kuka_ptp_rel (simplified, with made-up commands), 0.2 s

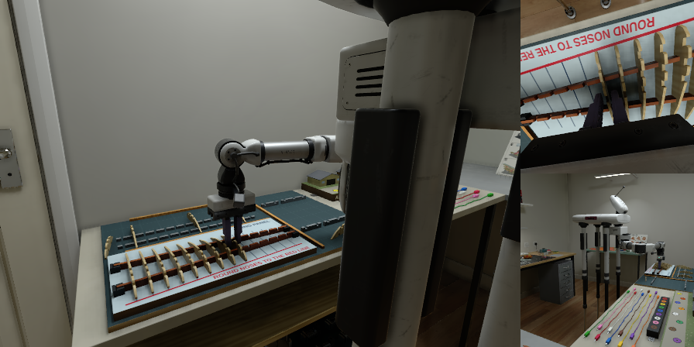R joints 54 90 -90 131 -90 90 77, 595 73 56, 0 0 -100, 0 100 0, 16. Torso joints 647. Base. Camera -5 346 388, 84 -49 -24, -51 -86 0

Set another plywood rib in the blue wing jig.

PTP_REL {A1 -0.29, A2 0.81, A3 2.65, A4 -0.64, A5 2.35, A6 1.51, A7 -0.27}
SET_torso({t1 -5.4})
